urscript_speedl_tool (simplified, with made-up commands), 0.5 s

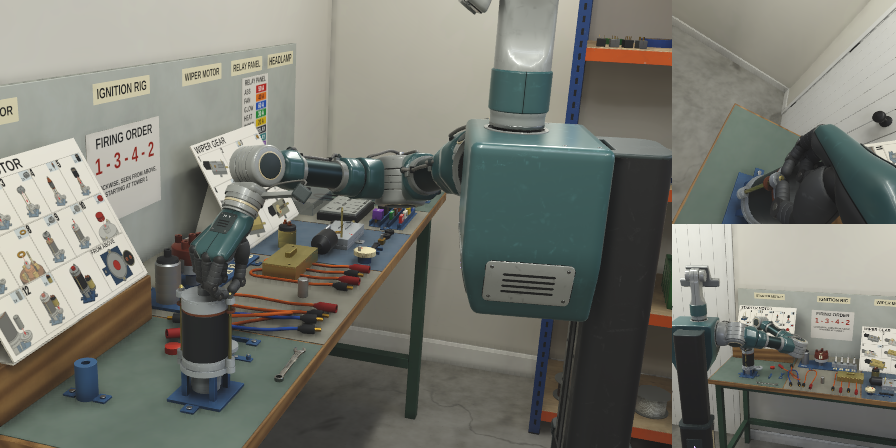R -157 479 1184, 1 100 1, -51 1 -86, 0, tips 17 34 106, 19 55 108, 6 43 68, -10 41 61, -22 41 55. Base. Camera 656, 1 28 96, 100 -4 0

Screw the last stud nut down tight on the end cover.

speedl(in_tool([-0.002, -0.004, 0.000, -0.02, 0.01, 1.38]), a=5)
rq_move(255)
set_thumb([0.001, 0.008, -0.005])
set_index([0.003, -0.006, -0.004])
set_middle([0.000, 0.002, -0.007])
set_ring([-0.001, 0.003, -0.007])
set_little([0.000, 0.002, -0.004])
set_base([0.000, 0.000, -0.002])
